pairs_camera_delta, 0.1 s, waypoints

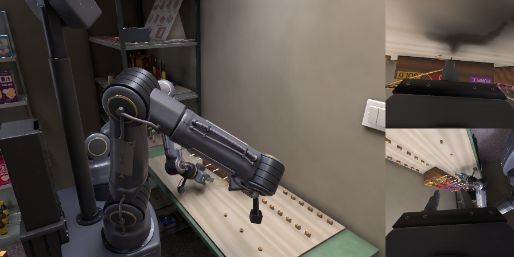R 147 159 775, -1 28 96, -100 4 -2, 50. L 83 231 1234, 68 35 64, -57 -30 77, 0. Base. Camera 1522, -2 -93 -37

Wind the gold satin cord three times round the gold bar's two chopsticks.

R: position x=+0 y=+0 z=-1 rotation rx=+0.0 ry=+0.1 rz=-0.1 | L: position x=+10 y=+5 z=-13 rotation rx=+0.1 ry=-0.1 rz=-0.2 | base forward=+0 left=+0 turn_left=+0.0
